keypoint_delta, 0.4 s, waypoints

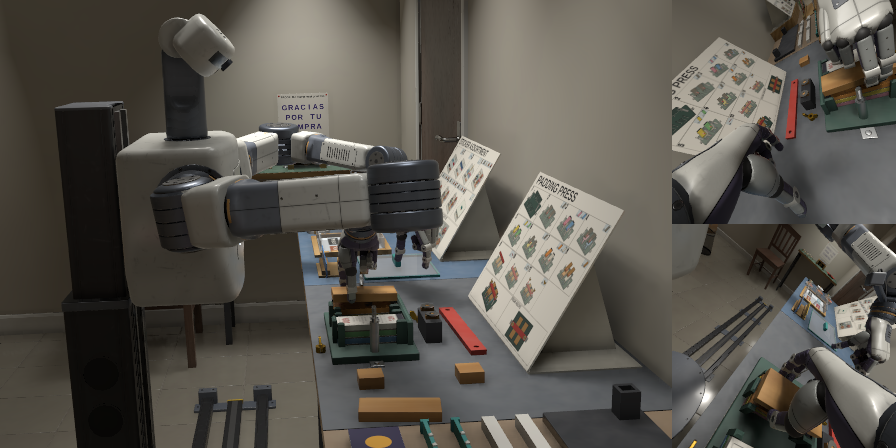R 13 448 1498, -2 100 1, -7 -1 100, 45, tips 15 16 124, 23 76 126, 7 77 125, -10 43 56, -22 42 51. L 148 440 1681, 0 100 -1, -56 0 83, 52, tips 15 2 125, 15 -88 122, 6 -44 74, -10 -41 66, -21 -39 59. Base. Camera 1328, -1 21 98, 100 3 0

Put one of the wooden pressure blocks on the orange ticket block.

R500510499501499516503499487t501518497i499490499m500491498r500500500l500500500 L500500500508500488492500512t500492496i502517486m500500500r500500500l499500500 B500500500
